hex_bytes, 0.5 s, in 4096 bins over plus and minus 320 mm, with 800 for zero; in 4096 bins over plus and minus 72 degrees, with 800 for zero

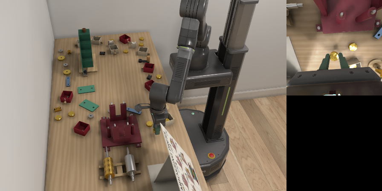R 80 1049 934, 0 100 0, -20 0 98, 30. Base. Camera 1097, 1 67 74, 100 -2 0

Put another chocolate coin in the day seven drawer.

A668F66488047FD754C00800800800
